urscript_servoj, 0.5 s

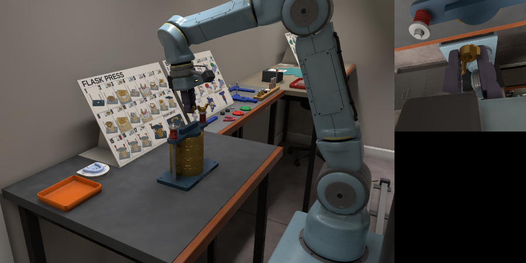R joints -2 13 4 95 -30 99 -24, 472 36 220, -18 0 -98, -1 -100 0, 18. Torso joints 423. Camera 4 786 483, 47 -81 -35, -86 -51 0
servoj([-0.0309, 0.2258, 0.0622, 1.6584, -0.5298, 1.7284, -0.4275])
rq_move(191)
set_torso([0.423])

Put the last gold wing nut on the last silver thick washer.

servoj([-0.1220, 0.2965, 0.1036, 1.5934, -0.5186, 1.7159, -0.2997])
rq_move(254)
